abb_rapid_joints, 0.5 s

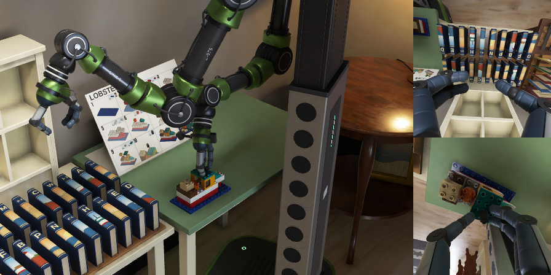R joints -72 0 92 24 -61 146, 174 205 851, -6 -4 -100, 20 -98 3, 26, tips 0 -22 145, 12 21 146, -12 21 147. L joints 43 21 115 -18 -98 -160, 425 585 1128, 0 0 -100, 33 95 0, 42, tips 0 30 130, 12 -29 130, -12 -29 130. Torso joints 731. Base. Camera -534 1718 1967, 36 -78 -51, -91 -42 1
T_ROB_R: MoveAbsJ [-71.7,0.2,92.4,23.7,-61.2,146.1], vmax, fine, tool0;
T_ROB_R: g_MoveTo 25.6;
T_ROB_R: Set_thumb [0.0,-21.7,145.3];
T_ROB_R: Set_index [11.5,21.0,146.4];
T_ROB_R: Set_middle [-11.5,21.1,146.6];
T_ROB_L: MoveAbsJ [42.8,20.7,114.7,-17.7,-98.4,-160.3], vmax, fine, tool0;
T_ROB_L: g_MoveTo 41.6;
T_ROB_L: Set_thumb [0.0,29.9,129.9];
T_ROB_L: Set_index [11.5,-28.7,130.4];
T_ROB_L: Set_middle [-11.5,-28.8,130.5];
Set_torso [731.1];
Set_base [0.0,0.0,0.0];

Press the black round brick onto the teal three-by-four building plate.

T_ROB_R: MoveAbsJ [-71.8,-0.3,96.9,22.6,-64.6,147.8], vmax, fine, tool0;
T_ROB_R: g_MoveTo 29.6;
T_ROB_R: Set_thumb [0.0,-23.7,145.3];
T_ROB_R: Set_index [11.5,23.0,146.4];
T_ROB_R: Set_middle [-11.5,23.1,146.6];
T_ROB_L: g_MoveTo 42.1;
T_ROB_L: Set_thumb [0.0,29.8,129.8];
T_ROB_L: Set_index [11.5,-28.8,130.2];
T_ROB_L: Set_middle [-11.5,-28.8,130.1];
Set_base [0.1,0.0,0.0];
